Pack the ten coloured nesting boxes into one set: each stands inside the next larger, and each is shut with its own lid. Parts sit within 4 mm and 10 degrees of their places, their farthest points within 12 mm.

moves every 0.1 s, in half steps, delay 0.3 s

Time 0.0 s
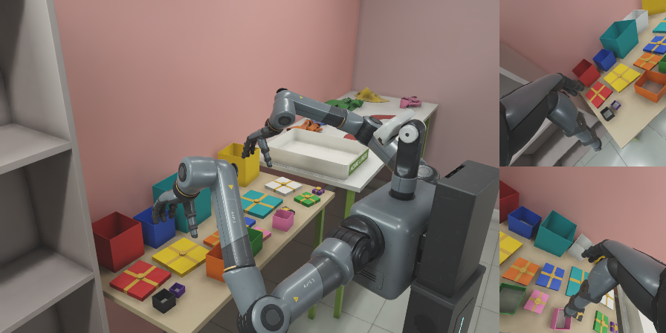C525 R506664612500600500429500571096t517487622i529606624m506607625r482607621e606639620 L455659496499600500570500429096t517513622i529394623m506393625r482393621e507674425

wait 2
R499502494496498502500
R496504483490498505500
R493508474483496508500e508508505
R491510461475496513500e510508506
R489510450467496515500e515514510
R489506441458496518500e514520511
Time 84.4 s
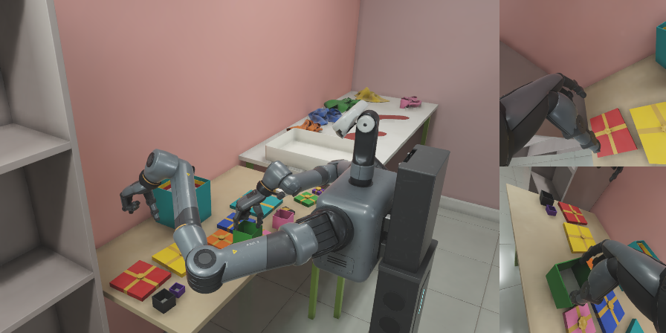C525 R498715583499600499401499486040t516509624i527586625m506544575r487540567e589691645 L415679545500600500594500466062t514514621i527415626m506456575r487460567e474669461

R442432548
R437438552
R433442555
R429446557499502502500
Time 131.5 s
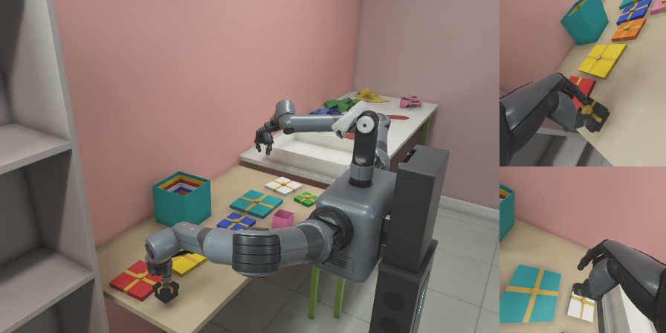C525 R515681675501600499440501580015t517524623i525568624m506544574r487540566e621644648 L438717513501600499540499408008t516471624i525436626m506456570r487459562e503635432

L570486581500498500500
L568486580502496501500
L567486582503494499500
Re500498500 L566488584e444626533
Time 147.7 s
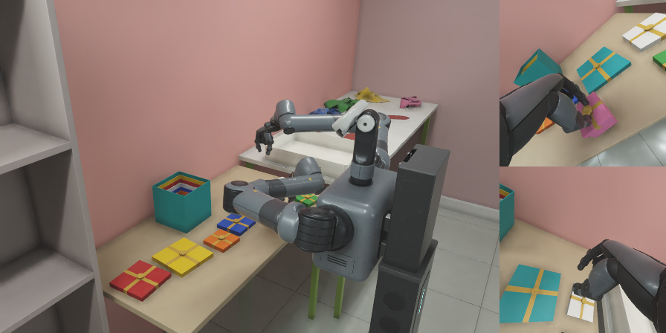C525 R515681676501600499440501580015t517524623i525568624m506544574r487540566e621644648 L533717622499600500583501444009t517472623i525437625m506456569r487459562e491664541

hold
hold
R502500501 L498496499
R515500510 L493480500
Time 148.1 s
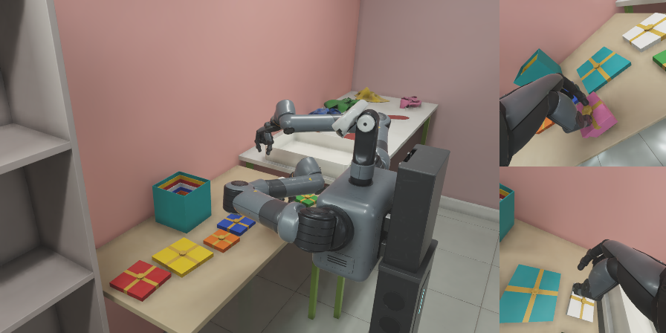C525 R515681676501600499440501580015t517524623i525568624m506544574r487540566e621644648 L533717622499600500583501444009t517472623i525437625m506456569r487459562e491664541

R532498520 L482462503e492466495
R552498530500502500500 L462444504e482442484
R567498540500508500500 L441434508e477448476
R576498545500518500500e551472468 L422434508e472464466
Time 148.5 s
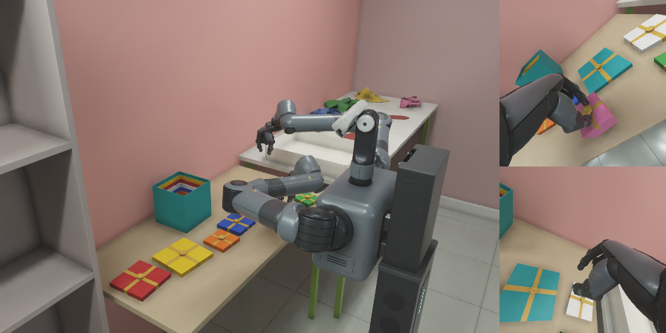C525 R517682677501600499440501580015t517524623i525568624m506544574r487540566e622643647 L532714622499600500583501444009t517472623i525437625m506456569r487459562e491664541

R574498544500528500500 L412440509500502500500e471474463
R566502539500528500500 L408446508e476476466
R556498535501524498500 L405444512
R544500528501516498500 L404450511500502500500
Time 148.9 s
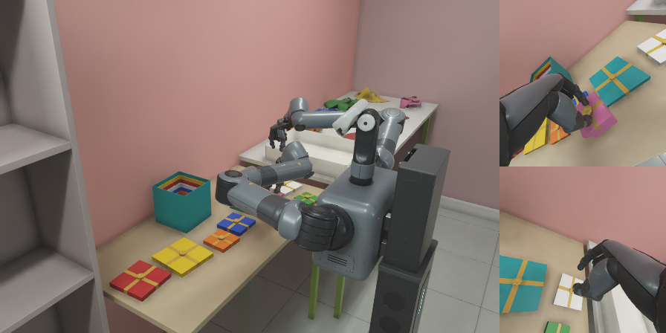C525 R532681685500600499448501586015t517524623i525568624m506544574r487540566e632638641 L518701624499600500583501444009t517472623i525437625m506456569r487459562e486654536

R531498519500510500500 L404452511e484498476
R515500510 L402456510
R503500502 L401458511501502503500
L401456511501502503500
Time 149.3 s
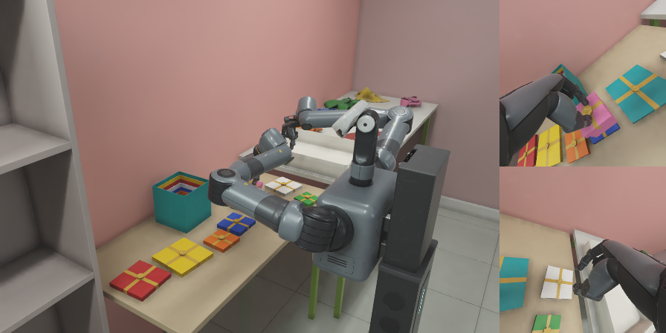C525 R543681692500600500462501592015t517524623i525568624m506544574r487540566e638635636 L498690627499600500582500442009t517472623i525437625m506456569r487459562e482649529

L401458511
L399462510500502500500
L398466509e506484509
L397474511501502503500e510486514
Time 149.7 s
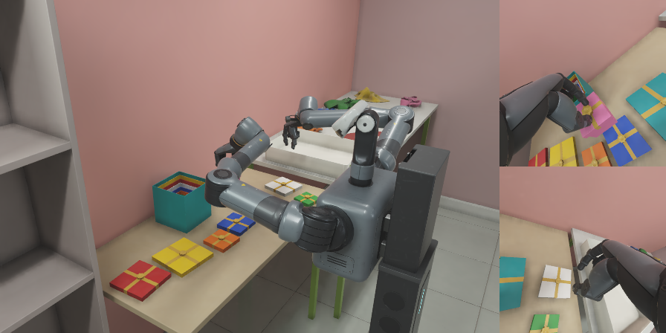C525 R544681693500600499463501593015t517524623i525568624m506544574r487540566e638634635 L477681630499600499581501441009t517472623i525437625m506456569r487459562e480648526

L395484513e515494521
L398506512e519506531
L401524511
L418554510
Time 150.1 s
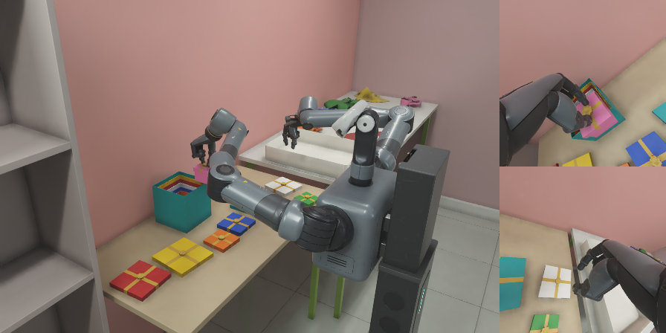C525 R544681693500600499463501593015t517524623i525568624m506544574r487540566e638634635 L455674632499600499580500440009t517472623i525437625m506456569r487459562e481645528

L441576508501502503500
L466584505
L486576503
L497558501
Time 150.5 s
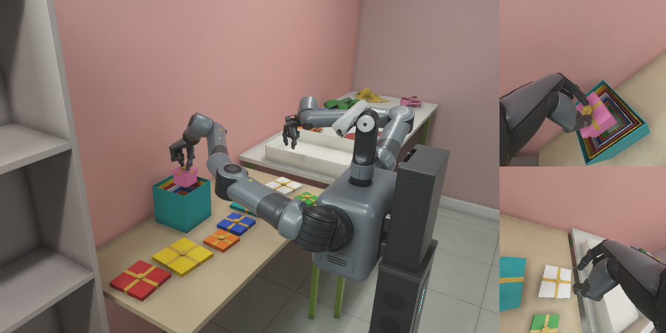C525 R544681693500600499463501593015t517524623i525568624m506544574r487540566e638634635 L436682635499600499580500440009t517472623i525437625m506456569r487459562e486648535

L502542501
L502520501
hold
hold
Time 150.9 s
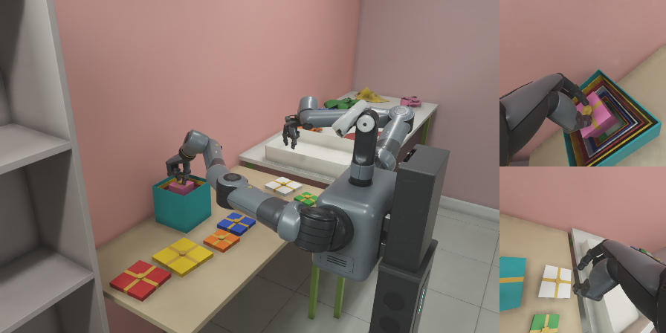C525 R544681693501600499463501593015t517524623i525568624m506544574r487540566e638634635 L432697636498600499580501439009t517472623i525437625m506456569r487459562e487656536

hold
hold
L500500500
hold
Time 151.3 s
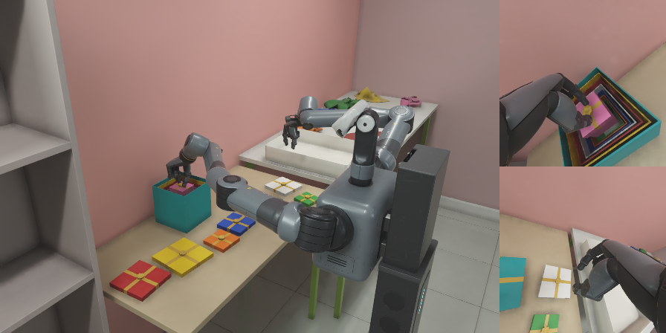C525 R544681693500600499463501593015t517524623i525568624m506544574r487540566e638634636 L433698636498600499580501439009t517472623i525437625m506456569r487459562e486658536

hold
hold
hold
hold
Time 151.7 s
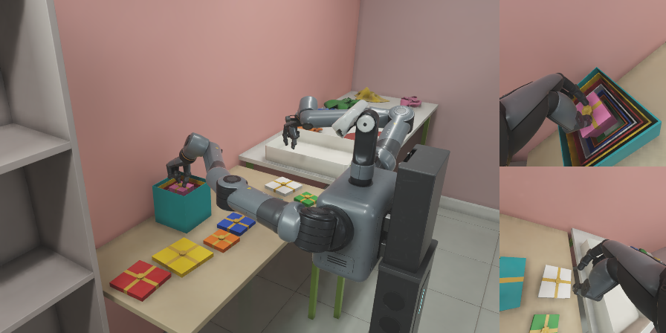C525 R544681693500600499463501593015t517524623i525568624m506544574r487540566e638634636 L433699636498600499580501439009t517472623i525437625m506456569r487459562e487658536

hold
L500502500501500498500
L500508500499500497500
L501514498
